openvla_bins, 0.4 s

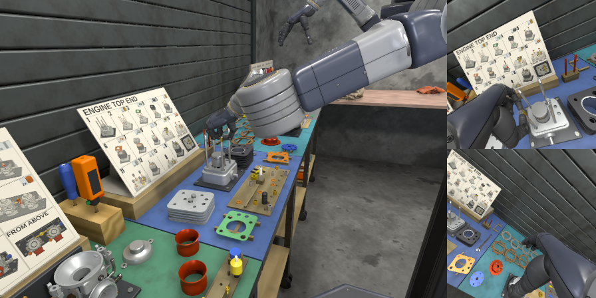R 296 -441 1041, 4 93 37, -91 -12 39, 96, tips 15 -12 123, 21 106 124, 4 106 125, -13 107 122, -28 104 102. L -8 -27 855, 5 81 58, 97 10 -22, 1, tips 18 -35 106, 20 -57 108, 6 -45 63, -10 -43 56, -22 -42 51. Base. Camera 457, -4 -93 -37

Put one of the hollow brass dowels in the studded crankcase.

128 128 128 128 128 128 255 128 128 128 128 128 128 128 128 128 128 128 128 128 128 128 128 132 130 143 129 124 0 128 128 128 128 128 128 128 128 128 128 128 128 128 128 128 128 128 128
